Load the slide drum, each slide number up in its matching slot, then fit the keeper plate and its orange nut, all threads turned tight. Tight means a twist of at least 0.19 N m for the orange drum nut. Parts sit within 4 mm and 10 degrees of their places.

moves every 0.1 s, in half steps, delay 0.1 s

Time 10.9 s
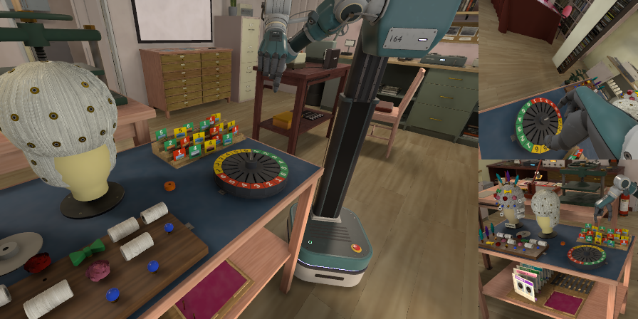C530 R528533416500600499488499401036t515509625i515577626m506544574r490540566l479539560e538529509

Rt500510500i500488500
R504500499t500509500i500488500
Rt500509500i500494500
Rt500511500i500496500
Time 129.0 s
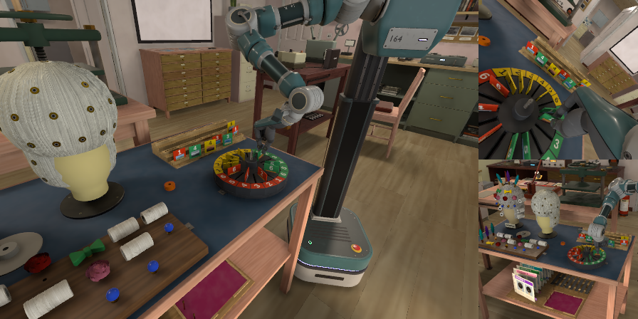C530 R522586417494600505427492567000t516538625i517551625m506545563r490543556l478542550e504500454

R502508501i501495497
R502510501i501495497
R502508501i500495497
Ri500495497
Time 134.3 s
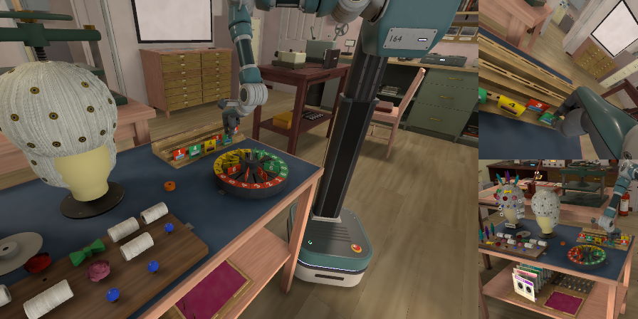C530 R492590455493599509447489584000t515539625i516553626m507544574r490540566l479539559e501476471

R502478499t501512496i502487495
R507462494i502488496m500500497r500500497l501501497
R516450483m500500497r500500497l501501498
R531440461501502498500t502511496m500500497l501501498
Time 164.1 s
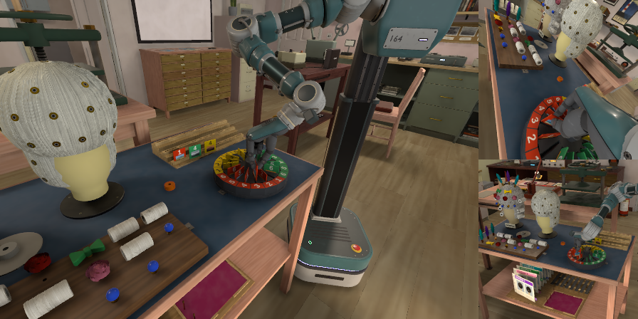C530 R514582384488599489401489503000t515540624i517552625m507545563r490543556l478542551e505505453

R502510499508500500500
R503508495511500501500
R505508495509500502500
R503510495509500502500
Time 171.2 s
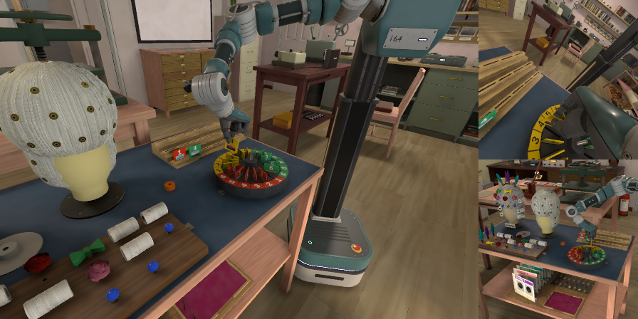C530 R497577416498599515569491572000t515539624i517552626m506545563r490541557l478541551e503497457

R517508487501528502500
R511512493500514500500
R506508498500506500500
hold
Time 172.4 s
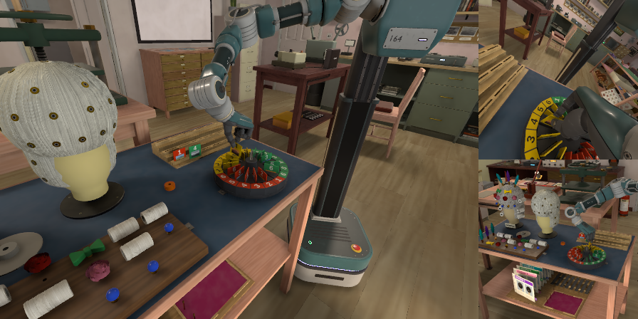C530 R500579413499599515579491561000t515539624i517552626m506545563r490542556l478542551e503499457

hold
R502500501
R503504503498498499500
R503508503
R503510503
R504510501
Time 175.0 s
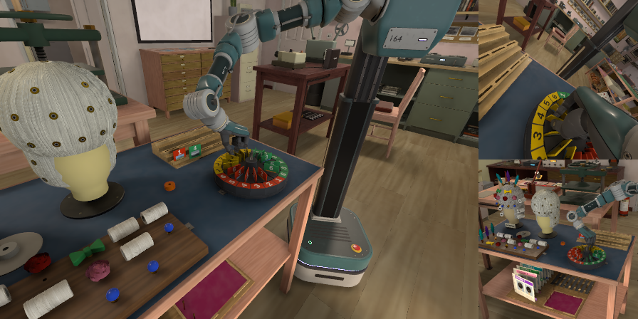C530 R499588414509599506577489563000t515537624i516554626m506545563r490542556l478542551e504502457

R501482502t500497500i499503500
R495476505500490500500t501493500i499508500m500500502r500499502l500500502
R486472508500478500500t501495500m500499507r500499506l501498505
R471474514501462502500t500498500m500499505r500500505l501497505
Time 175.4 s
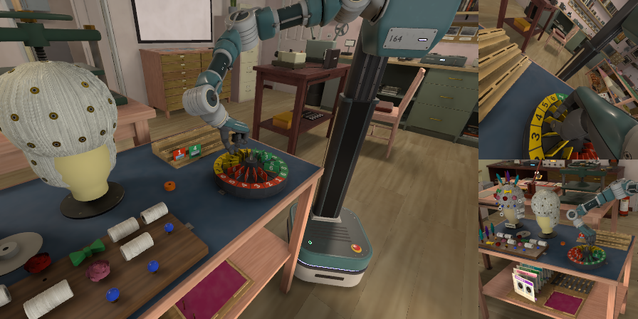C530 R498584415509599506574489567003t515533624i516558625m506545564r490541557l478542552e503500457

R459482519501448502500m500498505r500499503l501498505
R454490522502440501500m500498504r500500502l500500503
R452494521502436501500m500499504r500500502l500500502
R452496521501436502500r500501503l500500502
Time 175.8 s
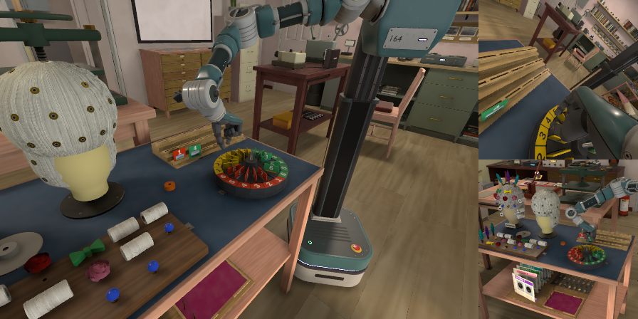C530 R488581419505599510543489589005t515532624i516562626m506542571r490540562l479540558e503499456

R452496523501436502500m500501502r500500502
R453498525501436502500r500500502
R452500523501436502500
R452502523501436502500m500501501r500499501
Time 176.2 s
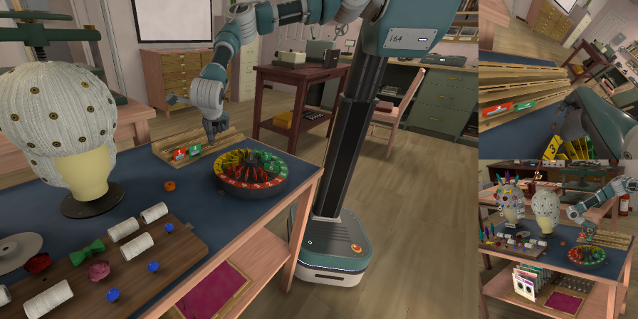C530 R477581423499599511497489599005t515532624i516562626m506543573r490541565l478539559e502494459

R454502522500438500500m500501501
R462504520500446500500
R469504514499458502500
R478506512499470502500
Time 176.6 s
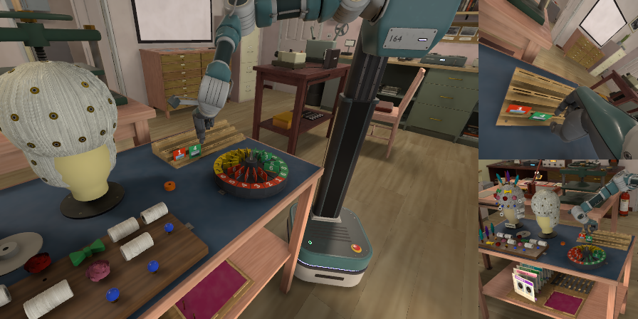C530 R468582427495599510457489589005t515532624i516562626m506544574r490540566l478539559e501488464

R487506507500482500500
R497504505500492500500
hold
R502498501
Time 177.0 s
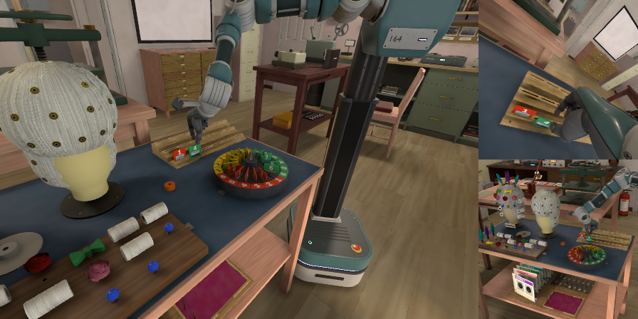C530 R465583428493599509446489584005t515532624i516562626m506544574r490540566l478539559e501487465

hold
hold
R502506501
R502516501
R502524501501498502500
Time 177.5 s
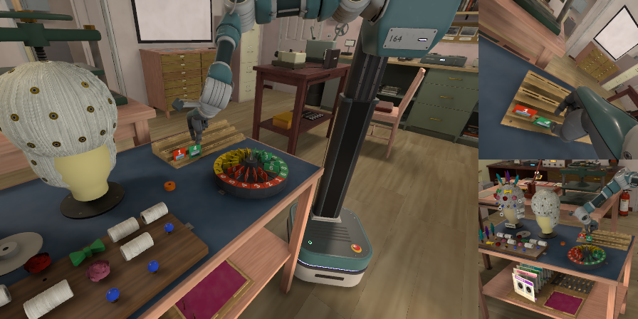C530 R465585428493599509447489584005t515532624i516562626m506544574r490540566l478539559e501488464

R502526501
R502520501
R502512501t500502500i500497500
R502506501t500505500i500494500
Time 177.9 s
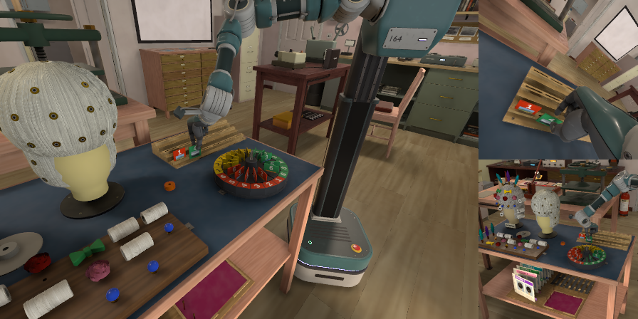C530 R465590428493599509446488583005t515532624i516561626m506544574r490540566l478539559e502492463

R502504501
Rt500504500i501494500
Rt500504500i501494500
Rt500504500i501494499
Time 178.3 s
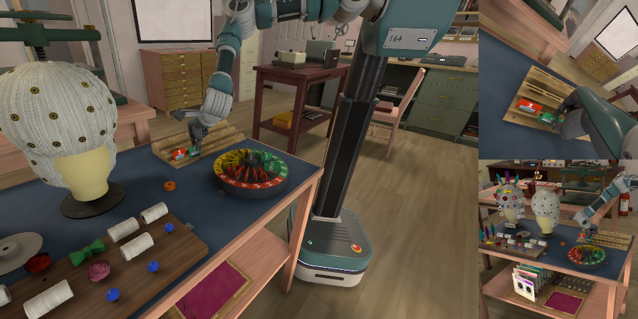C530 R465590428493599509446488583000t515538624i516555626m506544574r490540566l478539559e502492463

Rt500504500
R502496501t500503499i500496499
R502488501t501507497i501492497m500500498r500501498l500500499
R502476501t501511495i502487495m500500497r500500497l501500497
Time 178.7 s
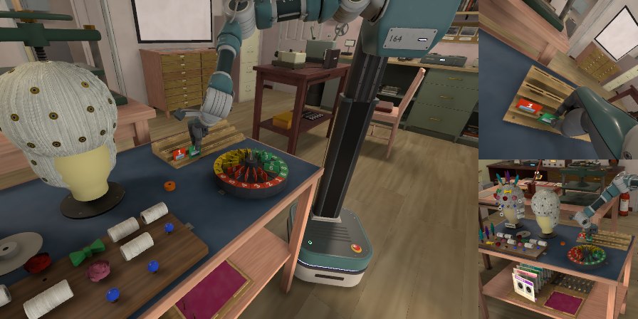C530 R465590428493599509446488583000t515539625i516553626m506544574r490540565l478539559e502492463

R512462499500502500500m500500497
R527452493499506498500t502512496m500500497r500500497
R555446481501512498500i502489496m500500497r500500497l501500498
R583446470503516495500m500500497l500500498
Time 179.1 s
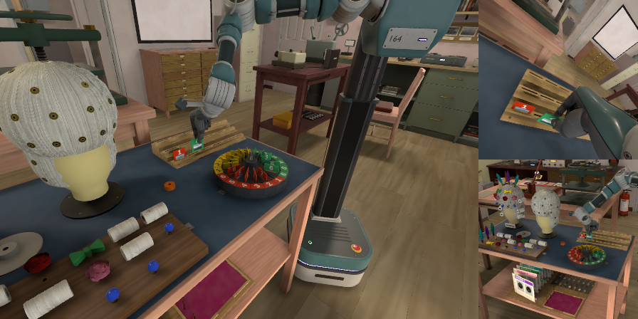C530 R471580426494599510450489586000t515539624i517551625m506544570r490540562l479539556e501487464

R602450465503518495500m500500497r500500497l500500498
R610456463503520495500m500500497l500500498
R614462462503522495500
R615468459504524493500m500500497r500501498l500501498
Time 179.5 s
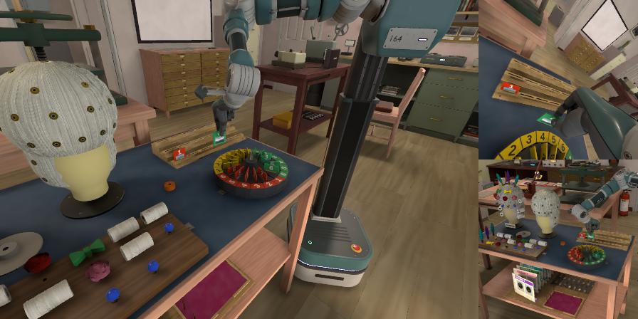C530 R496570418499599512464488592000t515539624i517552626m506544566r491540559l479540553e501489462

R612478462504522493500e506540461
R608486463502520493500e507530455
R604498464502520493500m500501498r499501499l500501499e508524450
R603514467502520493500e511530447
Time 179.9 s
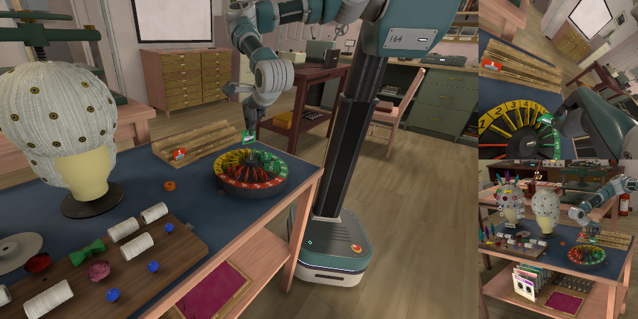C530 R516567411505599514476488596000t515539624i517552626m506544564r490541557l479541552e503497452

R580534475501516496500e513530453
R550550485501510496500r500501499l500501499e512526466
R523548494e509520481
R508538500e506512490
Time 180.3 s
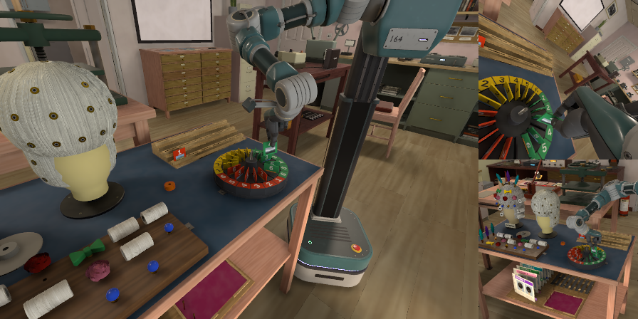C530 R528576407509599515483487598000t515539624i517552626m506545563r490542556l478542551e505502444

R503520503e503508497
R502506501e502506499
R502500501
hold
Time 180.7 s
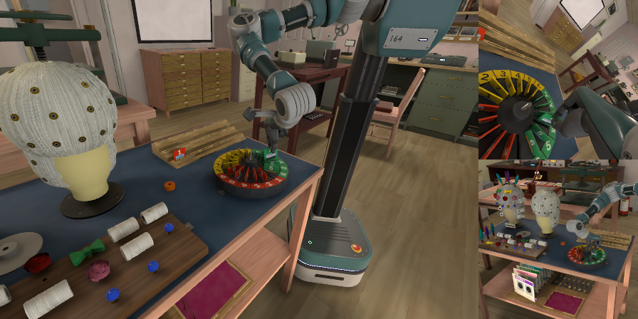C530 R528579407509599514483487598000t515539624i517552626m506545563r490542556l478542551e506504444

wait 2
R502502501501502502500
R502506499501504504500
R504508499502504501500
R502508501
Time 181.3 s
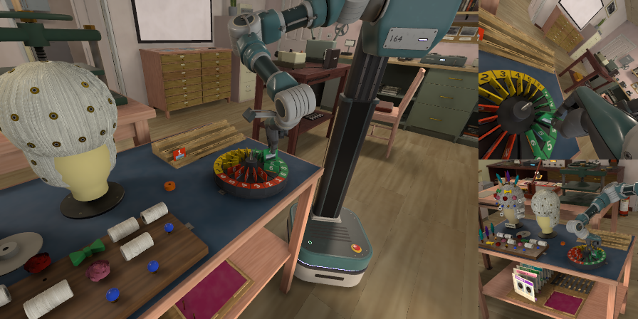C530 R528580406508599515485486598000t515539624i517552626m506545563r490542556l478542551e506505443

R501510502
R500510500
R500510500499500504500
R502510501498500507500
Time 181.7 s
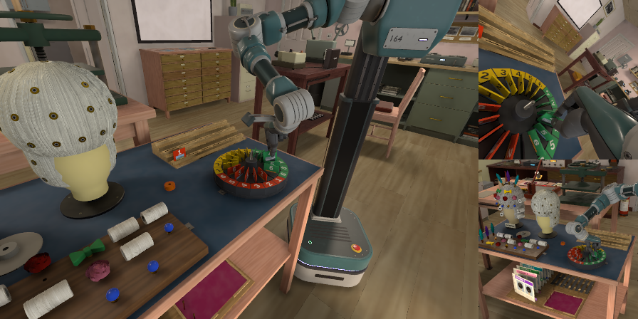C530 R528583406508598515485486598000t515539624i517552626m506545563r490542556l478542551e507506442

R507510504496500509500
R507508504496500509500
R507508504498500509500
R507510502498500509500
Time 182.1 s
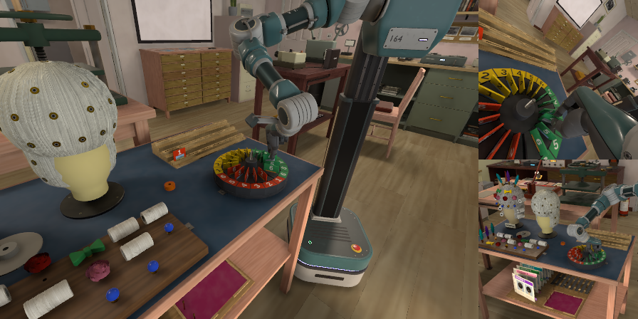C530 R528585407502599513486487598000t515539624i517552626m506545563r490542556l478542551e507507442

R509510502496500509500
R507510502498500507500
R503510503
R502510501
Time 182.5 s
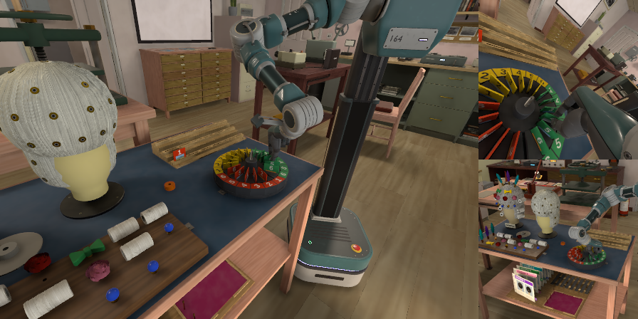C530 R529587407497599512487488598000t515539624i517552626m506545563r490542556l478542551e508508441

R502508501
R502506501
hold
hold
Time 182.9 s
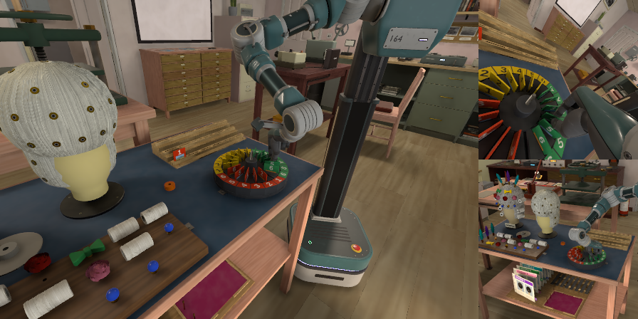C530 R529589407496599512487488598000t515539624i517552626m506545563r490542556l478542551e508509441

Rt502508497i501492497r500501500
R501498502t500502499i500498499r500501500
Rt500499500i500501500r500499500
R502496499t500499500i500501500r500499500
R502488501t500498500i500502500
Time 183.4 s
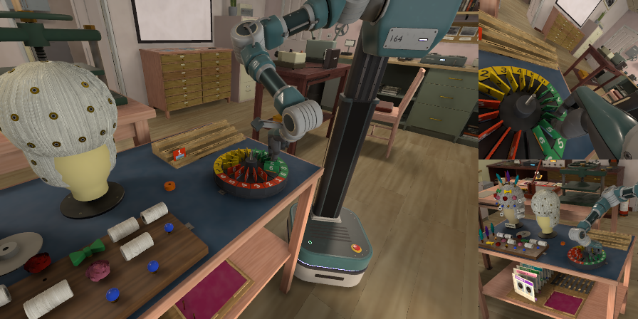C530 R529589407497599512487488598000t515538624i516553626m506545563r490542556l478542551e508509441

R502478501t500498500i500502500
R499460502t500493500i499509500m500500502r500500502l500499501
R488446503500498500500i499508500m500499505r500500504l500498504
R455442510500490500500t500497500m500497506r500499503l501497504
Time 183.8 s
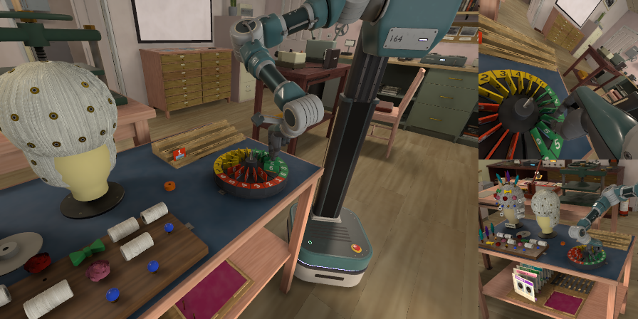C530 R529583407497599512487488598003t514534624i516558626m506545564r490542557l478542551e507505443

R422448516500484500500m500499506r500499506l501498505
R394462522498478501500m500501504r500500504l500500503
R380478523500474500500m500501504r500500504l500500503
R374490525500474500500m500500502
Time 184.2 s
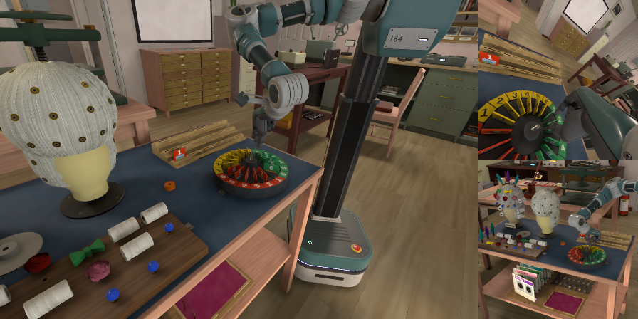C530 R510573410496599511474489596006t515532624i516562626m507544571r490541563l478539557e502495452

R374498525500474500500m500500502r500500502l500500502
R372504525499474502500m500500502r500500502l501500502
R374512525499472502500
R376518524498472501500r500499501
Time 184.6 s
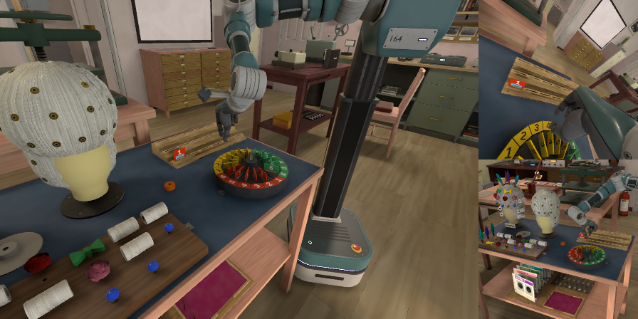C530 R483573415494599510456489589006t515532624i516562626m507544573r490541565l479539559e501489459

R380524523500474500500
R396528521501478502500
R420532517499482502500
R449530511499488502500
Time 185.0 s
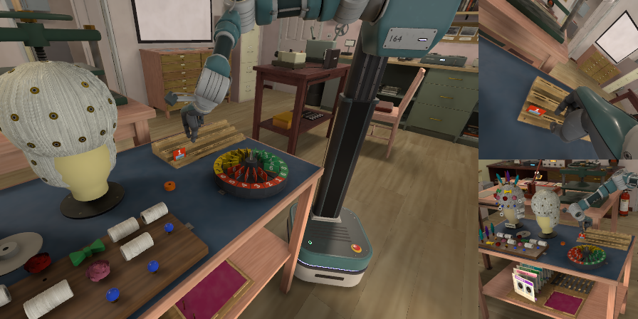C530 R458579419493599509441489580006t515532624i516562626m507544574r490540566l479539560e501489460

R476526504
R494516500
hold
hold
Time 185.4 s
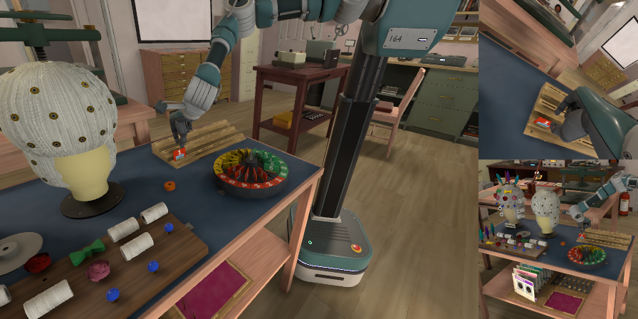C530 R453583420492599508439489578006t515532624i516562626m507544574r490540566l479539560e501491458

hold
hold
R503506503
R503516503
R502524501
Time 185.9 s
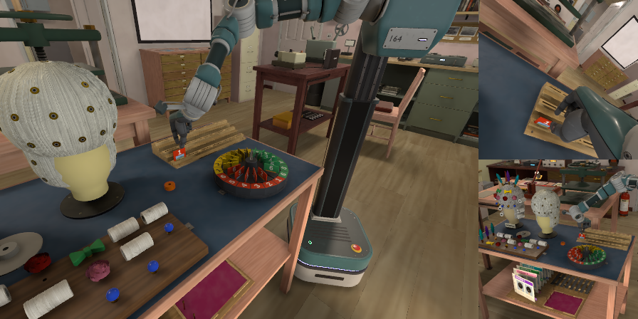C530 R453584420492599508439489578006t515532624i516562626m507544574r490540566l479539560e502492458

R502526501500498500500
R502520501
R502512501t500502500i500497500
R502506501t500504500i500494500
